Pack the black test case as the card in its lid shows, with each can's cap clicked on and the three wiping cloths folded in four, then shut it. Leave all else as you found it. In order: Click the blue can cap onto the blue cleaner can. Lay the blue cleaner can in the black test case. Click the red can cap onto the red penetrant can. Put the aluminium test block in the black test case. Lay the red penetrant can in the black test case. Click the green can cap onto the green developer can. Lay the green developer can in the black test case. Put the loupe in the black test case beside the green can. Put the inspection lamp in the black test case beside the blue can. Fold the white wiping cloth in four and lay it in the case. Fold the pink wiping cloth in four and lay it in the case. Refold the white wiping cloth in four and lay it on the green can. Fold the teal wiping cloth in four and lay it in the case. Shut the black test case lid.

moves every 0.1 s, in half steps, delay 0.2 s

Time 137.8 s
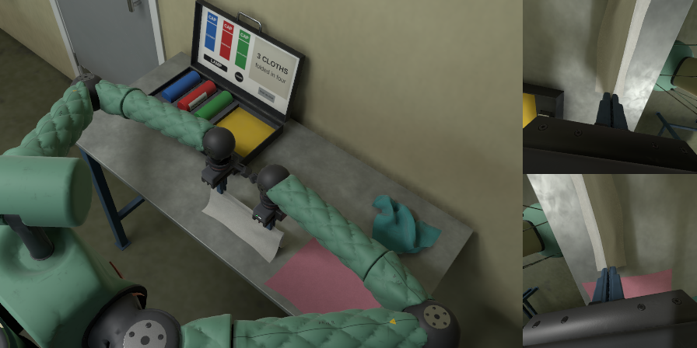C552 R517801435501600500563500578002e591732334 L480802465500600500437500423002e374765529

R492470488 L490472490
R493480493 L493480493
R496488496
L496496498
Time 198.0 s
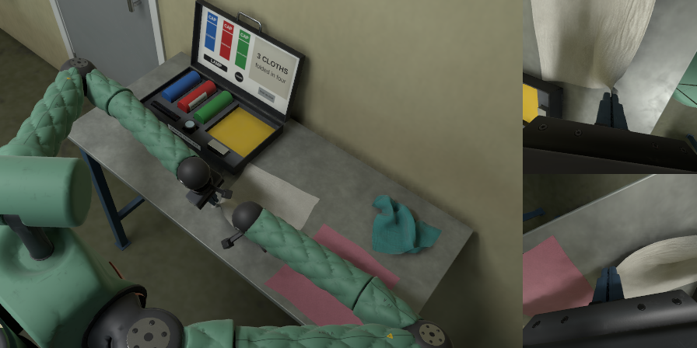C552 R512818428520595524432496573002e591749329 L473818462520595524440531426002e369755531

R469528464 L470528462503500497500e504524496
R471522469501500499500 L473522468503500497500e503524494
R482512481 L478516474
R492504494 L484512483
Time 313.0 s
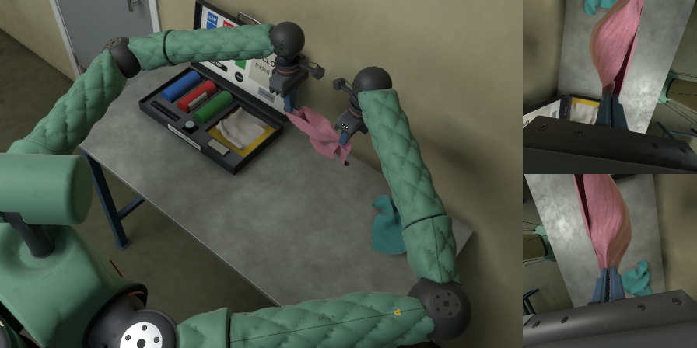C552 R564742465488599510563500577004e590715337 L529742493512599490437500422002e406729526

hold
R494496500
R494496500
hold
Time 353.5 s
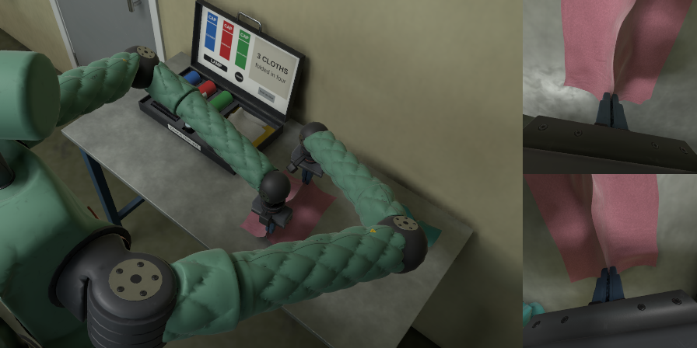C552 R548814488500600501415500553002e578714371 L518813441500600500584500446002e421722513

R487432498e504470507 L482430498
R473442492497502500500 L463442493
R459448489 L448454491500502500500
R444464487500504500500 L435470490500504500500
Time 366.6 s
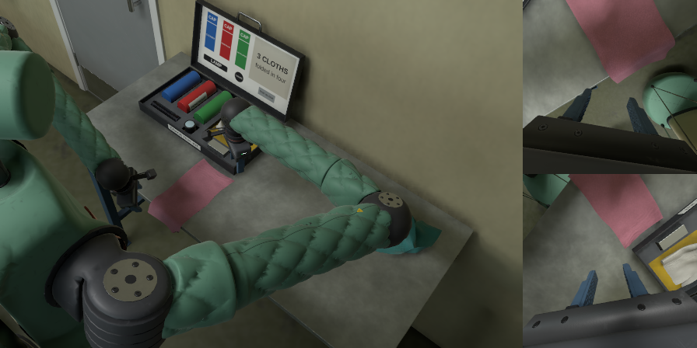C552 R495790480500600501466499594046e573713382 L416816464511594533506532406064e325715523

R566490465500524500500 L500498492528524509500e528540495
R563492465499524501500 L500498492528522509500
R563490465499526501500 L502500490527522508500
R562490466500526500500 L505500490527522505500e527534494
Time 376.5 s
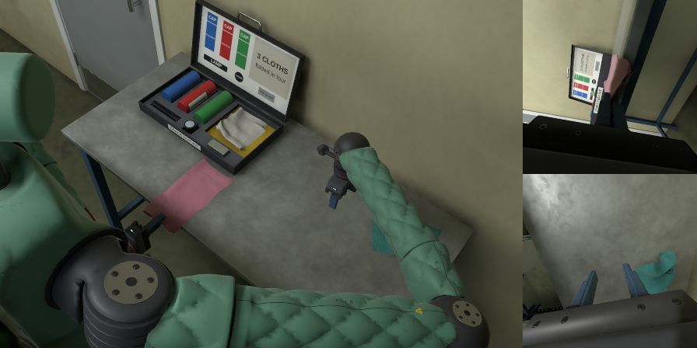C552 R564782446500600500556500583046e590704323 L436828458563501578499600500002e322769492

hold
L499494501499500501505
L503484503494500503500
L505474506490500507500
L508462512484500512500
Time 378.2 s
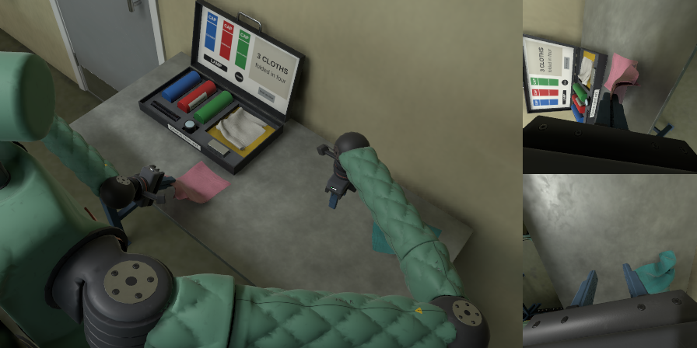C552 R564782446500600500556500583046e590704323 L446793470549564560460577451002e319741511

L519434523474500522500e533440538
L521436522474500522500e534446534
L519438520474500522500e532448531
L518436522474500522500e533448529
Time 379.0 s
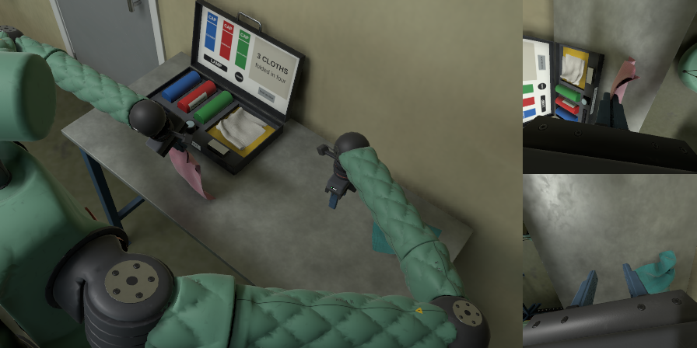C552 R564782446500600500556500583046e590704323 L455767480524593529441538428002e331718524

L528446526480506519500
L529452528487518515500
L530456529491528511500
L532460531494532508500
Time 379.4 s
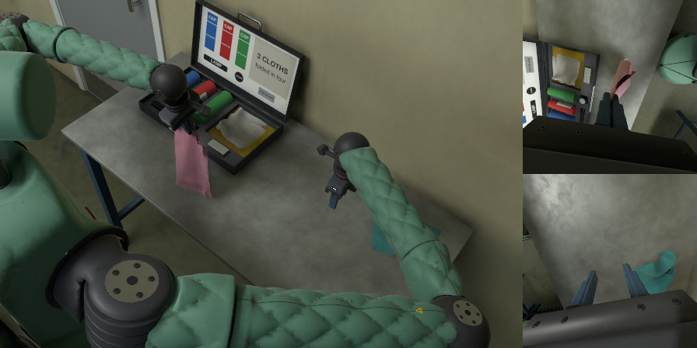C552 R564782446500600500556500583046e590704323 L461756486512598514433519428002e338711527

L534462534494532508500
L536466535494532508500
L536468535494530508500
L537470536494530508500
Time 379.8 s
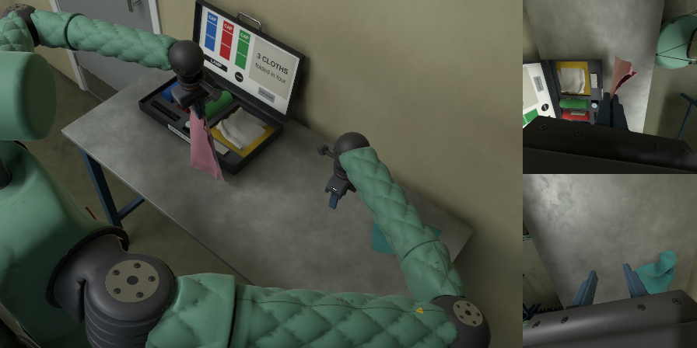C552 R564782446500600500556500583046e590704323 L469748494508599507417511445002e345707529

L537472536497532508500
L537476536497532508500
L537478536496532507500
L536484532496532504500
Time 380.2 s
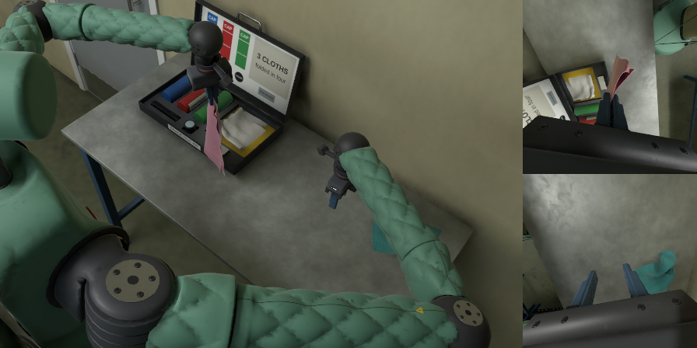C552 R564782446500600500556500583046e590704323 L477743502502600502406503465002e354703531

L534490531499532501500e544490503
L533494532501532501500
L533496532501532499500
L534500531501534499500
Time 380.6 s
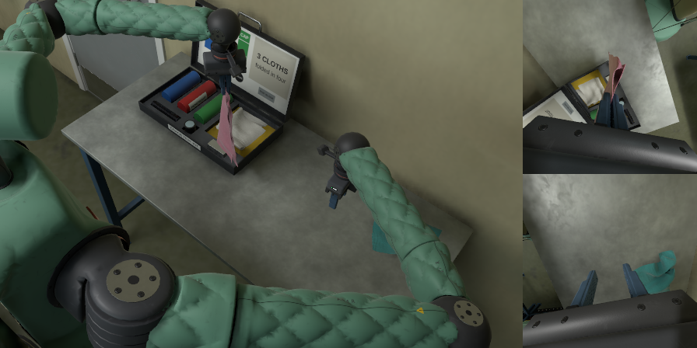C552 R564782446500600500556500583046e590704323 L485741509500600500401500488002e361701532

L534502531501534499500
L534504531500532500500
L536504532500532500500
L536504532501534499500
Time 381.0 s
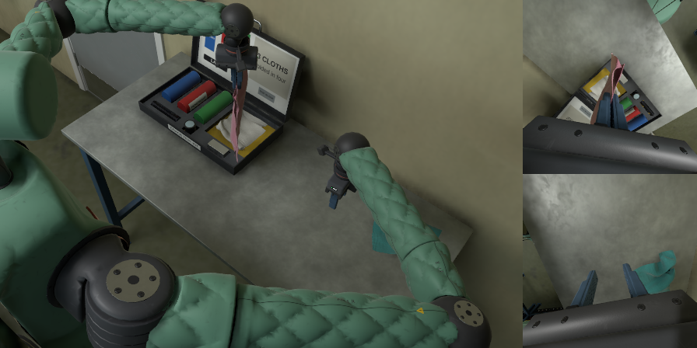C552 R564782446500600500556500583046e590704323 L493742516500600500401500513002e368701532

L534504531501534499500
L533504532501532499500
L534504531501532499500
L534504531500534500500
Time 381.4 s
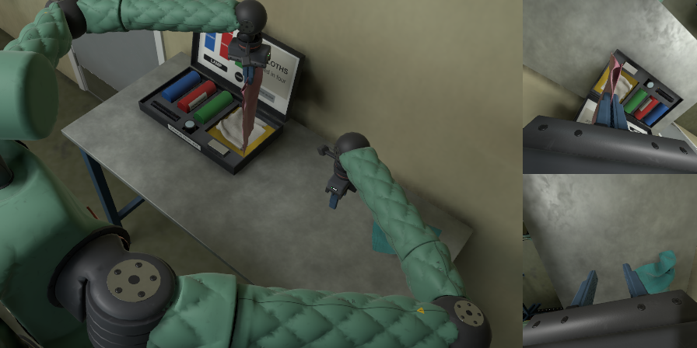C552 R564782446499600500556500583046e590704323 L501744523500600500407500536002e375700531

L532504531500532500500e547498494
L529504528501528499500e544498494
L522502520501522499500e538502494
L517500515501518499500e534500495
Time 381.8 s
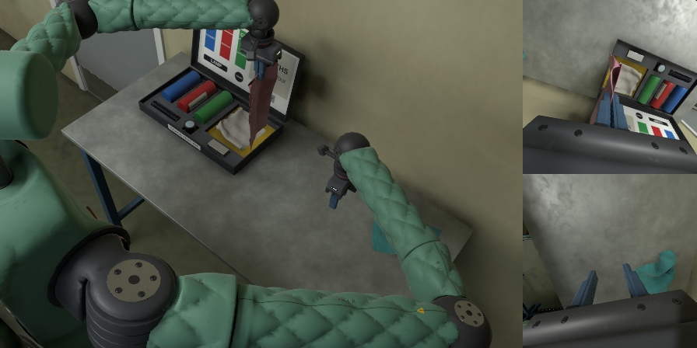C552 R564782446499600500556500583046e590704323 L509745529500600500417500556002e382699530

L508498509500510500500
L501496504499504499500
hold
L494498500
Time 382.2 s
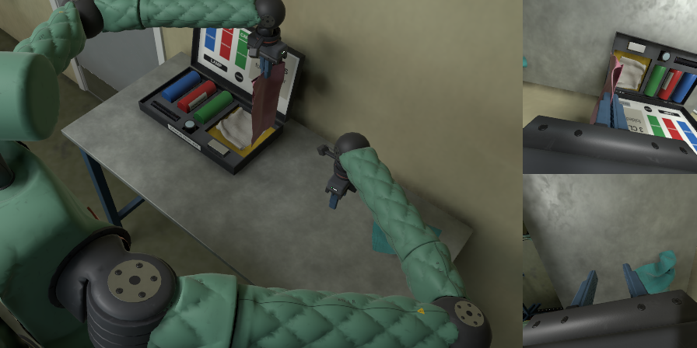C552 R564782446499600500556500583046e590704323 L512745531500600500423500563002e384699530

hold
hold
hold
hold
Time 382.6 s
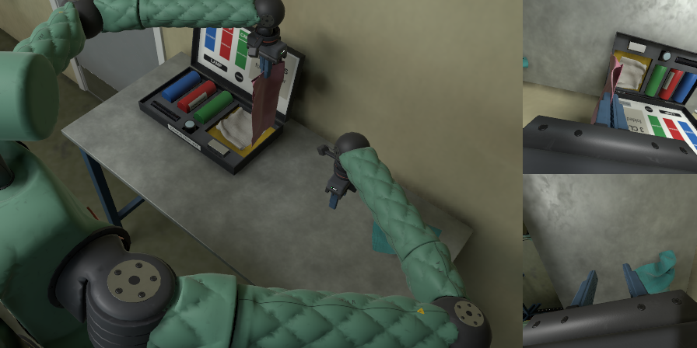C552 R564782446500600500556500583046e590704323 L512746531500600500423501563002e384699530

hold
L494496500
hold
hold
hold
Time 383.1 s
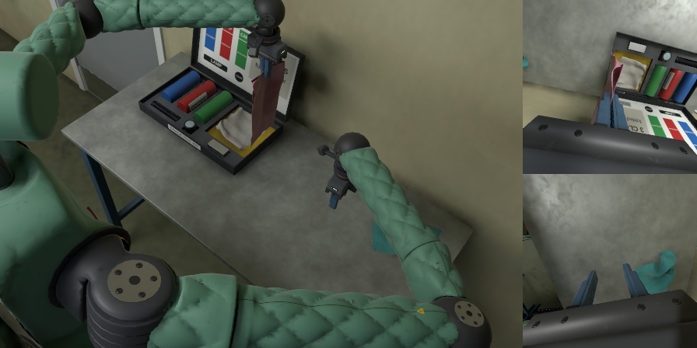C552 R564782446499600500556500583046e590704323 L511746531500600500423501563002e384699530

hold
hold
hold
hold
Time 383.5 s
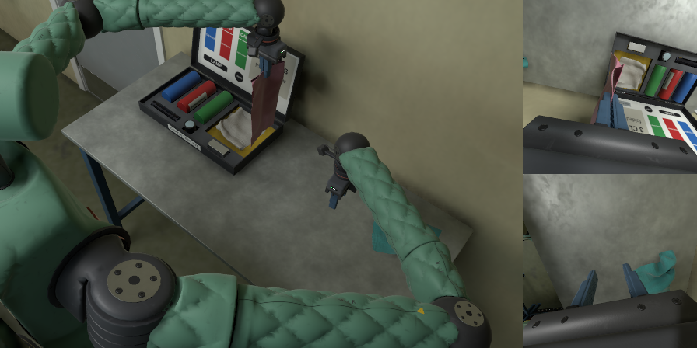C552 R564782446499600500556500583046e590704323 L511746531500600500423501563002e384699530

hold
L497502500
L496510501
L496518504
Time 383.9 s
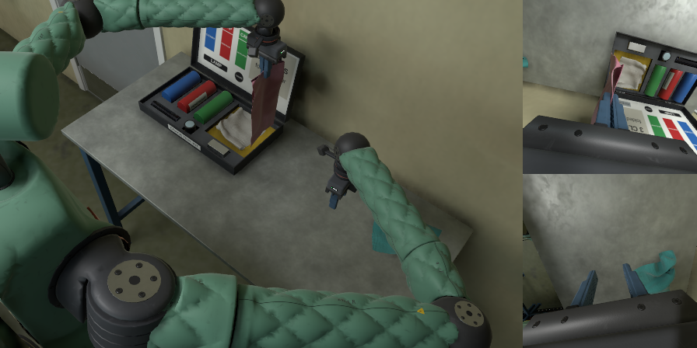C552 R564782446499600500556500583046e590704323 L511746531500600500423501563002e384699530

L496524507
L496530507501500501500
L496536507
L493536510
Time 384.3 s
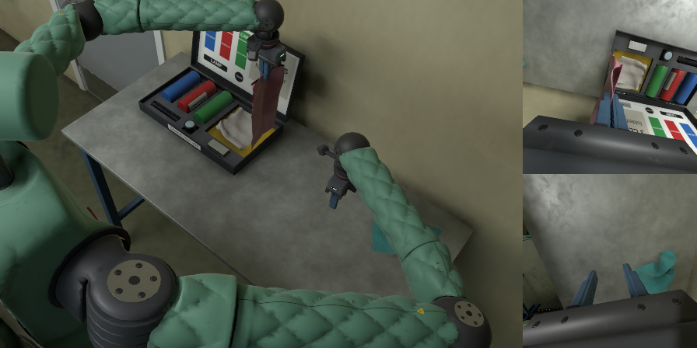C552 R564782446499600500556500583046e590704323 L511751533500600500423500563002e384701530

L488534511
L484532512
L480532514
L477528516
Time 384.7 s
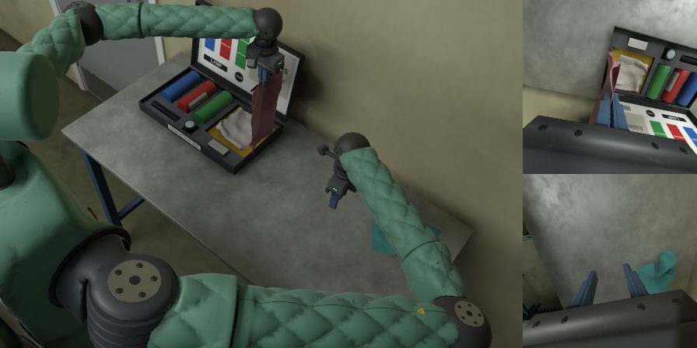C552 R564782446499600500556500583046e590704323 L510759535499600500423499563002e382705530

L474524516499500499500
L471518519499500496500
L468516522497500494500
L471516522495500494500e486508500
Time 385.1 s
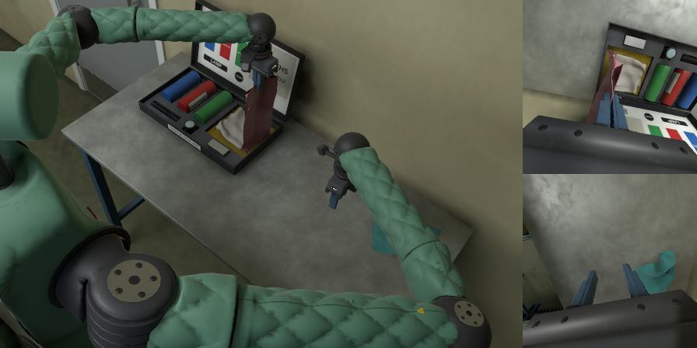C552 R564782446499600500556500583046e590704323 L505765539501600500423501563002e377708530

L471518522496500496500e487510498
L473518520
L473524518
L473524518
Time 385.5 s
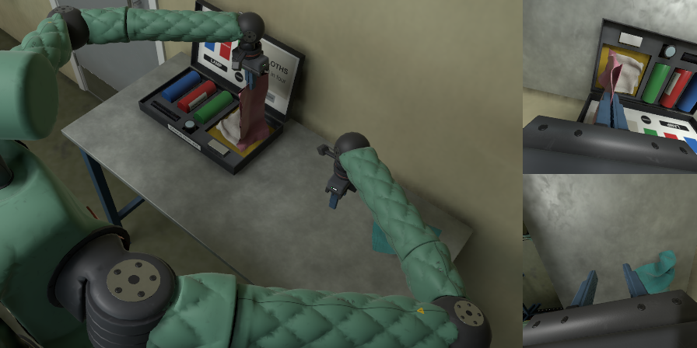C552 R564782446500600500556500583046e590704323 L499769544504600497423505563002e371709530

L474524516
L475524518
L475524518
L474526519
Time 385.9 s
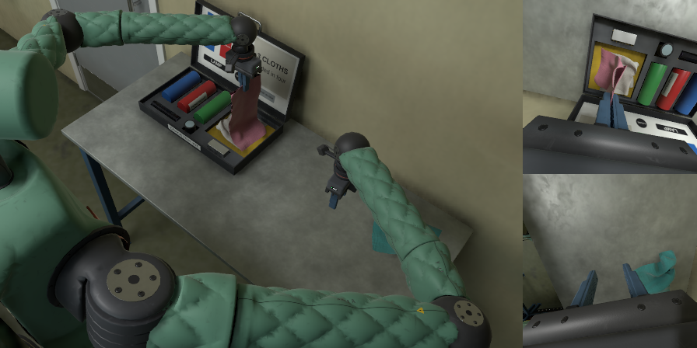C552 R564782446499600500556500583046e590704323 L494775547504600497423505563002e366711530

L473526518
L474526516
L475526518
L475524518
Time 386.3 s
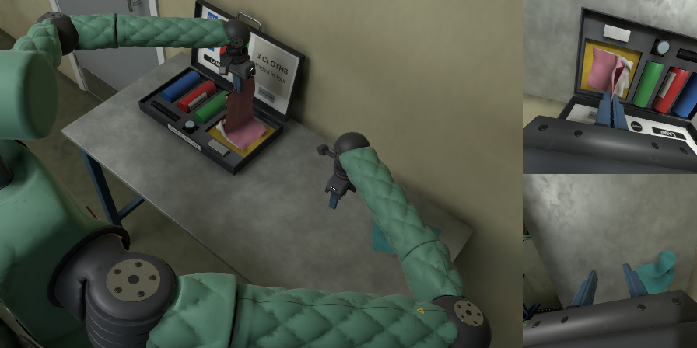C552 R564782446500600500556500583046e590704323 L489781551504600497423505563002e362714529

L475524518
L474526516
L474524516
L477522516
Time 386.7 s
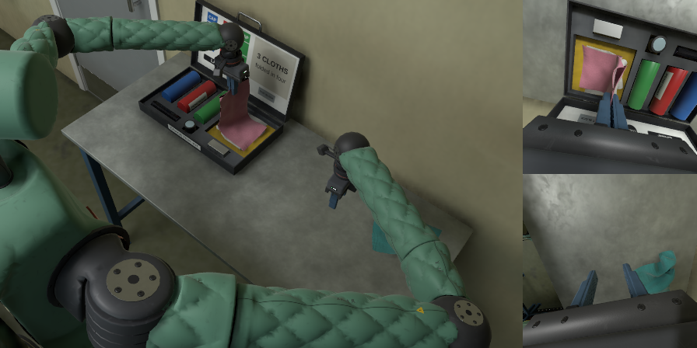C552 R564782446500600500556500583046e590704323 L485787555504600497423505563002e359716528

L480518514e510506499
L486514508
L490508507
L494502503
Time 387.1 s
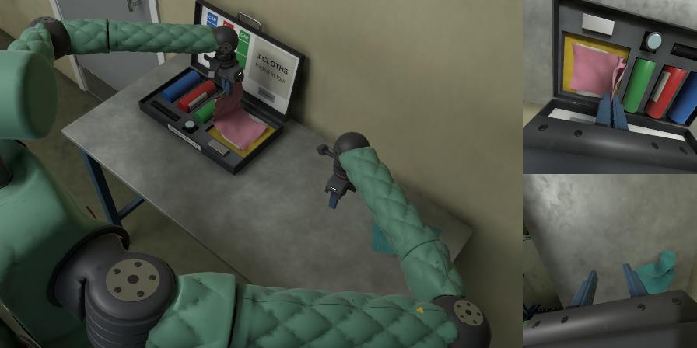C552 R564782446500600500556500583046e590704323 L481792559504600497423505563002e357716528

hold
hold
hold
hold
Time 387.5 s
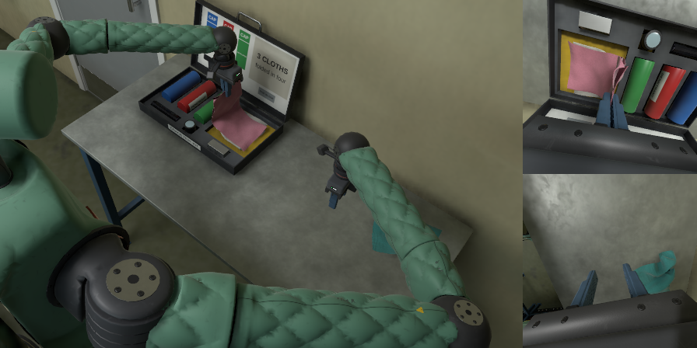C552 R564782446500600500556500583046e590704323 L480792559504600497423505563002e356717528

hold
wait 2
R494496508 L502490496
R489492521501502499500 L506480492
R482490536 L510466488
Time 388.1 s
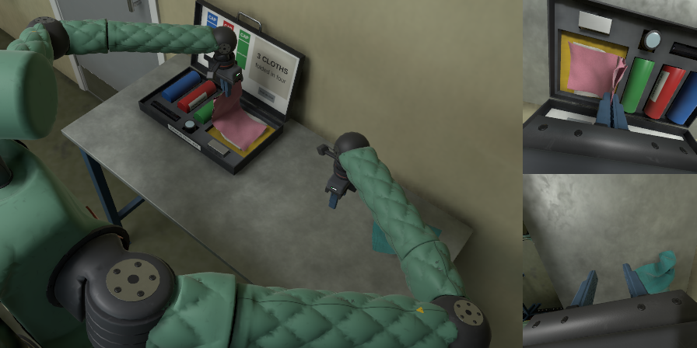C552 R564782446500600500556500583046e590704323 L480792559504600497423505563002e356716528

R477488546500502500500 L513456485501500501500
R473486559500504500500 L517446484
R470484564e489504587 L519442482500500503500
R467484570499504499500 L522438479500500503500
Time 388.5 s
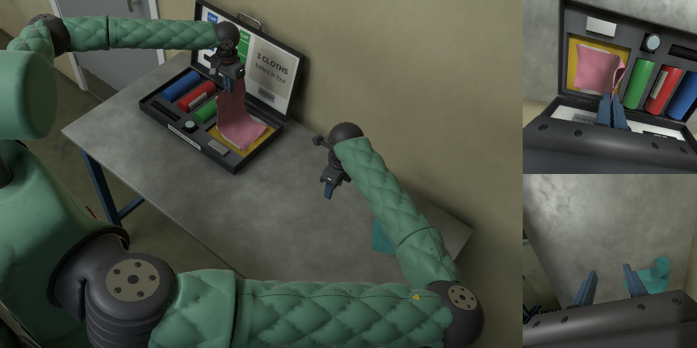C552 R560780456500600501558500582046e589705333 L483784556503600498423504563002e358714529

R468486568499504499500 L520434478503500503500
R468492568500504500500 L515434481503500503500
R470498567 L508434482e528472506
R470504567501502499500 L498434483501500501500e520472506
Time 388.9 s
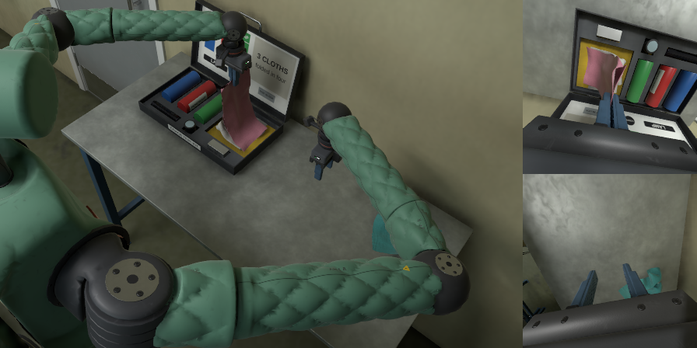C552 R553778471500600500560500580046e587706349 L488771553501600499422501563002e362709530

R468510568501502499500 L489432486
R470514567501504499500 L479436487
R471520566e466516581 L472438491
R471522566 L465440492
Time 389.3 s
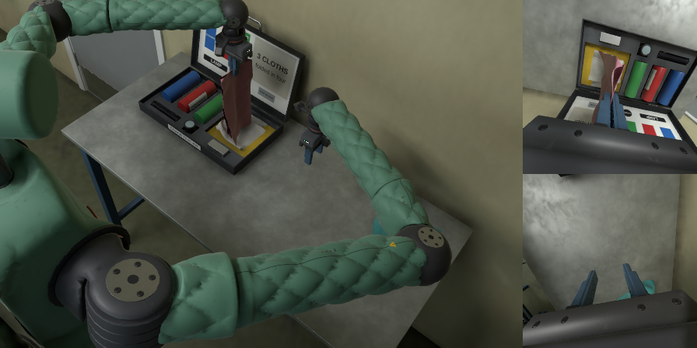C552 R547781486501600500562500579046e582708364 L486758550500600500422500563002e359703531

R470520564500502500500 L458446493
R468522563 L451454491
R468522563 L445460494
R466522560503502500500 L442470491
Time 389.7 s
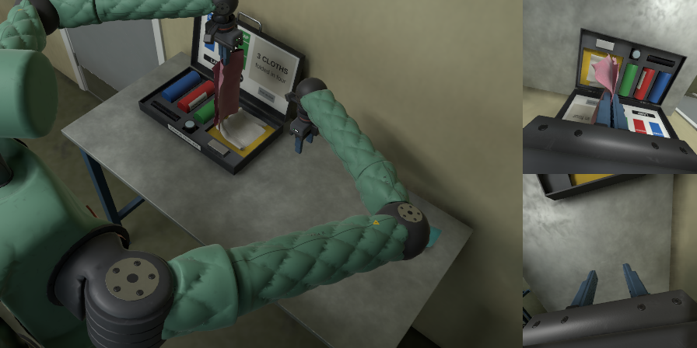C552 R541786500500600499563500578046e575711379 L477747549500600500422500563002e351698531

R462522558e451520574 L438478493
R459520555e448516576 L435488492
R457518554 L437492494
R455522554 L434496494
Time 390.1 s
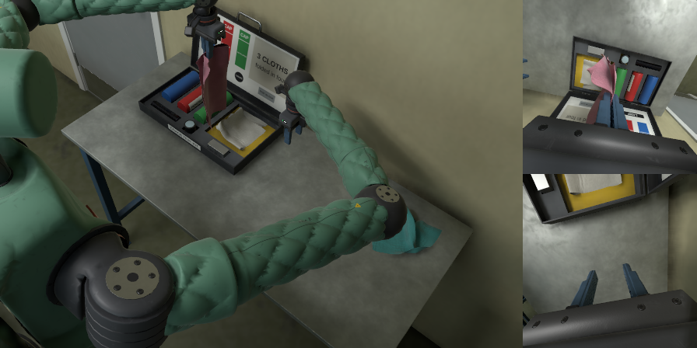C552 R533791513500600500563500577046e567714392 L464743549501600500422501563002e338696530

R455520554 L434496494
R453518552 L435496495e454494489
R452520551 L435496492
R453520550e430518569 L435496492
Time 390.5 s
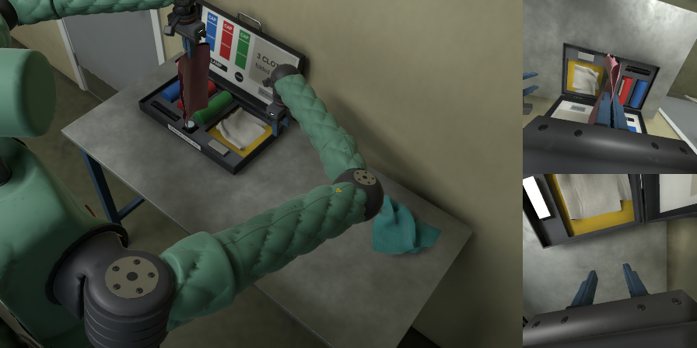C552 R523796526500600500563500577046e557718404 L450743548500600500422501563002e325695527

R453520550e426514570 L437496494
R452520551e422514568 L437496494
R452520551 L437498494
R458516548 L439498494
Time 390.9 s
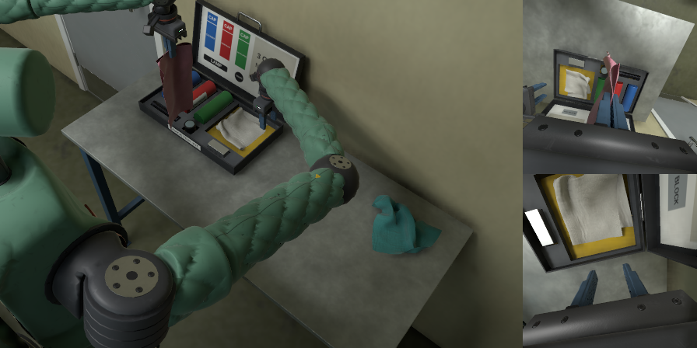C552 R514801537500600500563500577046e545720415 L436743548501600500422501563002e312693523

R463512540 L448496494
R472510529 L463494493
R481506518 L476494495
R493502507500500500500 L487496495
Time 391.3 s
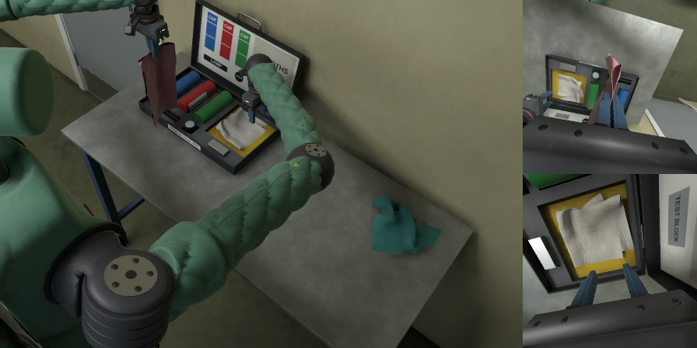C552 R505805547500600500563500577046e534722424 L425743547501600500422501563002e302692518

hold
R500496497
hold
hold
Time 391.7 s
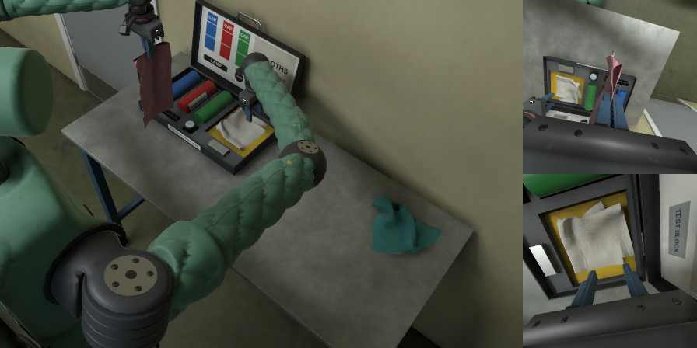C552 R504806548500600500563500577046e532723426 L424743547500600499422501563002e300691517

hold
R500496494 L502496496
R502496493 L503494494
R503496494
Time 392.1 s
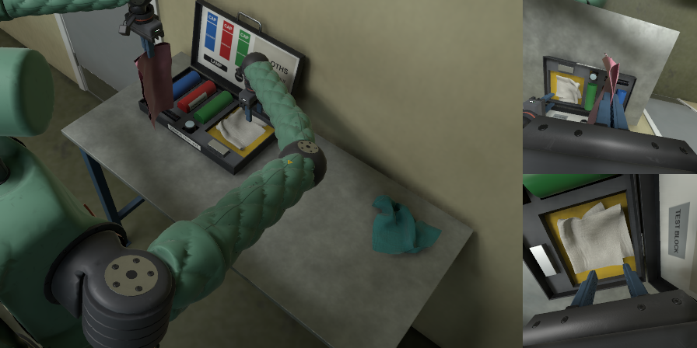C552 R504805548500600500563500577046e532723426 L423743547500600499422501563002e300691517

hold
hold
hold
hold
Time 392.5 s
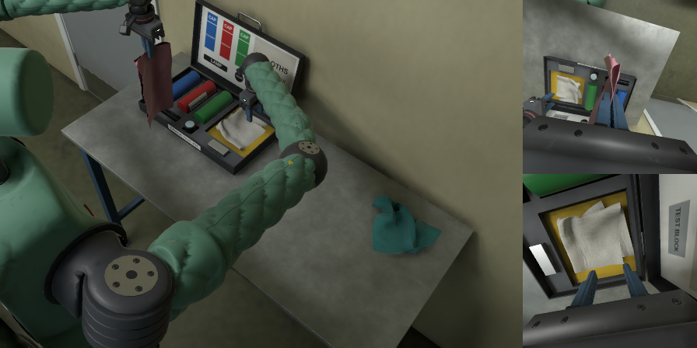C552 R505805548500600500563500577046e532723425 L424743547500600499422501563002e300691517

hold
L502496496
hold
hold
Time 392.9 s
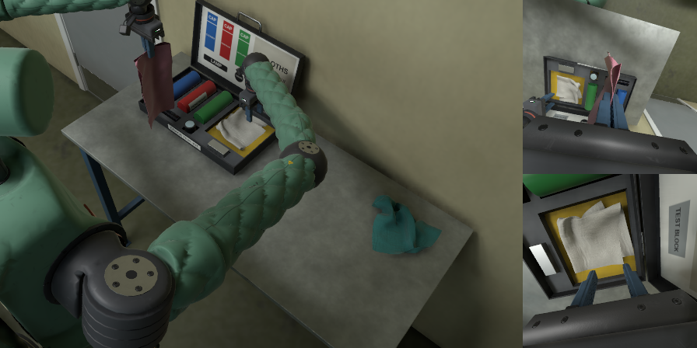C552 R505805548500600500563500577046e532723425 L424743547500600499422501563002e300691517

hold
hold
hold
hold
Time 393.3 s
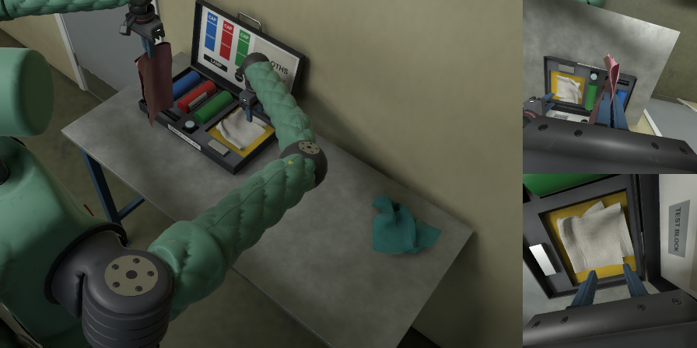C552 R505805548500600500563500577046e532723425 L424743547500600499422501563002e300691518

hold
hold
hold
hold
hold
